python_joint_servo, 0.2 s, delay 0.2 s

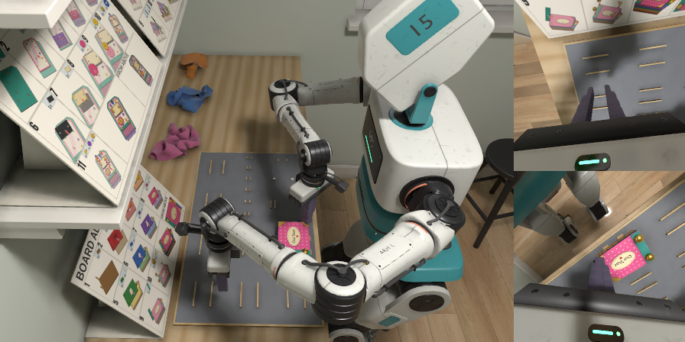R joints 81 7 -85 116 83 -98 153, 284 28 866, 0 0 -100, 71 71 0, 0. L joints 103 44 -108 91 100 -81 -135, 507 246 884, 0 0 -100, 1 -100 0, 27. Torso joints 311. Base. Camera 417 828 1863, 1 -70 -71, -100 -2 1
right.servo_j([1.409, 0.127, -1.477, 2.026, 1.455, -1.710, 2.670])
right.gripper.move(0.000)
left.servo_j([1.804, 0.763, -1.882, 1.581, 1.741, -1.421, -2.355])
left.gripper.move(0.027)
torso.move(0.311)
base.move(0.000, 0.000, 0.000)

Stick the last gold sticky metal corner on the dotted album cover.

right.servo_j([1.390, 0.127, -1.500, 2.018, 1.427, -1.694, 2.662])
